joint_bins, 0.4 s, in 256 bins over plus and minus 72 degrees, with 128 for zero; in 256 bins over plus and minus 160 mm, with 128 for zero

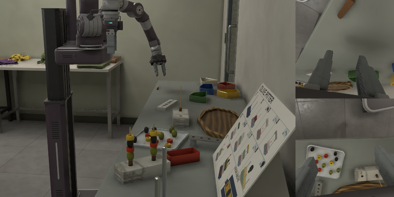R joints 62 0 8 130 0 42 -62, 183 -420 1201, 0 0 -100, 0 100 0, 94. L joints 41 44 50 56 -140 -55 34, 424 353 966, 16 -55 -82, 96 27 0, 40. Torso joints 869. Base. Camera 310 -1877 1347, 1 97 -24, 100 -1 0

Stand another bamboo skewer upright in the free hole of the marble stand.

128 128 128 128 128 128 128 255 132 166 102 99 104 101 116 108 128 128 128 128
